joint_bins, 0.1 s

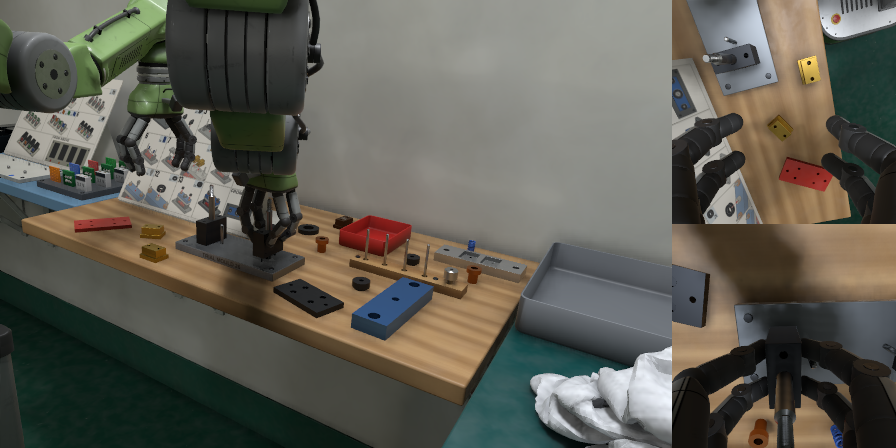R joints -34 16 31 52 138 123 82, 498 89 61, 0 1 -100, 0 100 1, 19, tips 18 -17 145, 18 18 146, -18 18 146, -18 -17 146. L joints 18 -27 85 53 58 -145 24, 448 315 164, 0 0 -100, -96 28 0, 69, tips 19 43 147, 18 -42 147, -18 -43 147, -18 43 146. Torso joints 762. Base. Camera -211 -455 388, 82 47 -32, 51 -86 7

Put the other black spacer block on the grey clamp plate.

128 128 126 128 130 125 130 9 128 128 128 128 128 128 128 128 128 128 128 128 128 128 128 128 128 128 128 140 128 128 128 128 128 128 128 128 128 128 128 128 128 128 128 128
